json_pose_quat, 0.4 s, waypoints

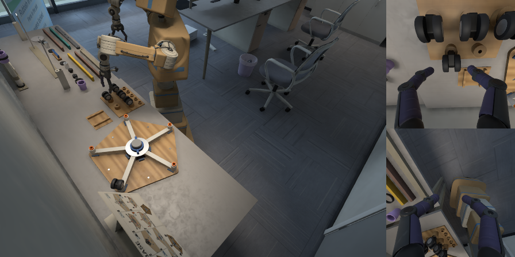R 302 -363 188, 0 0 -100, -100 -9 0, 46, tips 0 -31 146, 0 31 147. L 412 105 117, 14 9 -99, -51 86 1, 68, tips 0 42 146, 0 -42 146. Base. Camera 194 1295 1067, -22 -61 -76, -97 24 9
{"right": {"position": [0.302, -0.363, 0.188], "rotation": [0.000, -0.737, 0.676, 0.002], "gripper": 0.046, "thumb": [0.000, -0.031, 0.146], "index": [0.000, 0.031, 0.147]}, "left": {"position": [0.412, 0.105, 0.117], "rotation": [0.078, -0.265, 0.961, 0.025], "gripper": 0.068, "thumb": [0.000, 0.042, 0.146], "index": [0.000, -0.042, 0.146]}, "base": [0.000, 0.000, 0.000]}

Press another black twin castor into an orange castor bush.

{"right": {"rotation": [0.000, -0.737, 0.676, 0.001]}, "left": {"position": [0.412, 0.108, 0.116], "thumb": [0.000, 0.043, 0.146]}}
